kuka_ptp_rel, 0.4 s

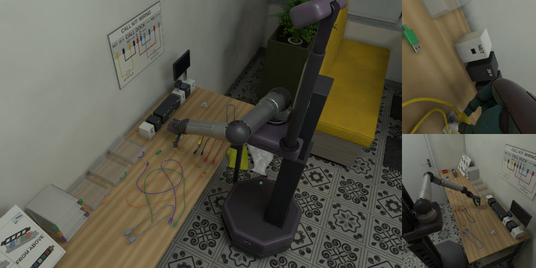R joints -78 82 -61 98 47 18 5, 541 164 869, 2 -50 -87, 100 1 2, 2, tips 15 34 124, 16 58 126, 6 45 62, -10 43 56, -22 42 51. Torso joints 764. Base. Camera -140 1181 2112, 32 -62 -72, -88 -47 0

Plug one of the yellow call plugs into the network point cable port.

PTP_REL {A1 4.43, A2 -3.03, A3 4.00, A4 2.89, A5 -0.56, A6 -6.40, A7 -3.70}
GRIP(0.0)
